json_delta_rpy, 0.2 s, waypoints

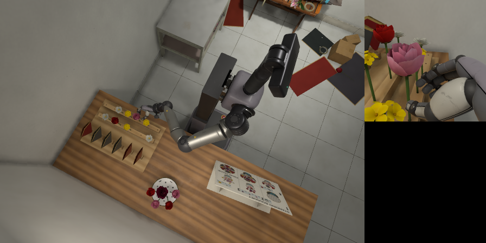R -460 -295 106, -25 -73 -63, -97 22 13, 22, tips 13 22 104, 18 56 105, 3 57 105, -10 57 102. Base. Camera -76 -488 1427, -10 21 -97, 90 45 1

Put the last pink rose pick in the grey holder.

{"arm": {"position": {"x": -5.1, "y": -17.5, "z": -15.1}, "rotation": {"roll": 0.1, "pitch": 0.1, "yaw": -0.2}, "grip": 0.28, "index": {"index_x": 0.1, "index_y": 0.6, "index_z": -0.4}}, "base": {"forward": -0.4, "left": 0.0, "turn_left": 0.0}}
